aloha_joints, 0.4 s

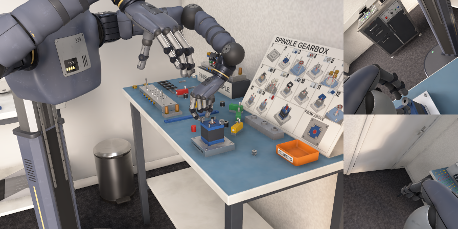R joints 99 43 -67 103 -109 97 -126, 560 -183 383, 0 0 -100, 100 0 0, 96, tips 15 -12 123, 21 106 124, 4 106 125, -13 107 122, -28 104 102. L joints 94 46 -109 90 132 -74 -97, 468 191 114, 0 -1 -100, 62 79 -1, 16, tips 14 -31 124, 23 -62 125, 6 -63 125, -10 -40 66, -21 -39 59. Torso joints 744. Base. Camera 939 -806 575, -47 80 -38, 87 49 -5
[1.639, 0.811, -1.904, 1.567, 2.299, -1.297, -1.688, 0.17, 0.014, -0.031, 0.124, 0.023, -0.062, 0.125, 0.006, -0.063, 0.125, -0.010, -0.040, 0.066, -0.021, -0.039, 0.059, 1.735, 0.752, -1.167, 1.790, -1.897, 1.701, -2.195, 1.00, 0.015, -0.012, 0.123, 0.021, 0.106, 0.124, 0.004, 0.106, 0.125, -0.013, 0.107, 0.122, -0.028, 0.104, 0.102, 0.744, 0.000, 0.000, 0.000]

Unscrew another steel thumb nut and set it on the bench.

[1.632, 0.561, -1.910, 1.421, 2.150, -1.721, -2.323, 0.17, 0.014, -0.032, 0.123, 0.023, -0.062, 0.125, 0.006, -0.063, 0.125, -0.010, -0.040, 0.066, -0.021, -0.039, 0.059, 1.737, 0.750, -1.166, 1.789, -1.896, 1.702, -2.195, 1.00, 0.015, -0.012, 0.123, 0.021, 0.106, 0.124, 0.004, 0.106, 0.125, -0.013, 0.107, 0.122, -0.028, 0.104, 0.102, 0.744, 0.000, 0.000, 0.000]
